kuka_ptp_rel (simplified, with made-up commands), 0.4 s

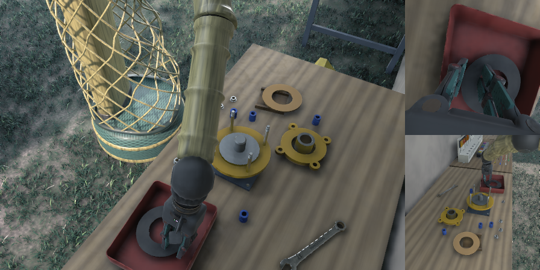R joints 88 31 -57 61 -116 49 28, 509 -996 40, -15 -20 -97, -93 35 7, 32. Torso joints 767. Camera 626 -1288 815, -12 63 -77, 98 18 0

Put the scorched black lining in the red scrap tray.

PTP_REL {A1 -1.37, A2 1.15, A3 0.54, A4 -2.40, A5 -0.11, A6 0.79, A7 0.80}
GRIP(0.1)
